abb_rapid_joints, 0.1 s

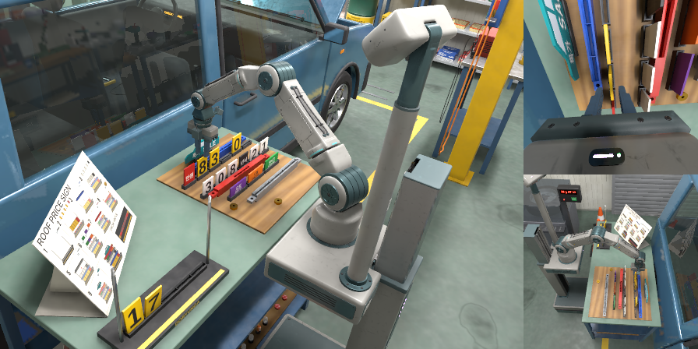R joints 17 50 9 77 -8 54 -96, 666 -122 963, 0 0 -100, -100 1 0, 28. Torso joints 600. Base. Camera -256 1067 1905, 40 -72 -56, -84 -53 9
MoveAbsJ [16.6,50.2,8.7,76.8,-8.4,53.6,-95.7], vmax, fine, tool0;
g_MoveTo 28.5;
Set_torso [599.6];
Set_base [0.0,0.0,0.0];

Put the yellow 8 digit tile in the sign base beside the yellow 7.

MoveAbsJ [16.7,52.0,8.7,77.1,-8.5,51.6,-95.6], vmax, fine, tool0;
